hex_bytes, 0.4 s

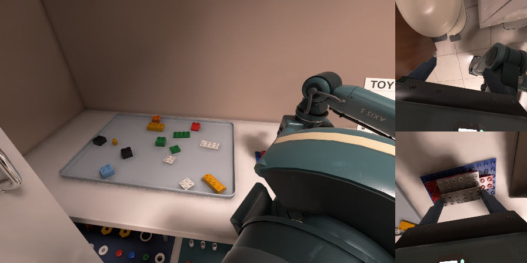R 282 369 396, 0 100 0, 99 -1 -14, 88. L -262 681 -237, -8 99 -10, 53 13 84, 110. Base. Head -50 36. Camera 1209, 0 58 81, 100 0 0

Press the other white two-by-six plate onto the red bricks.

7DB80482780080081B4D0800800800800800800000800800800800800
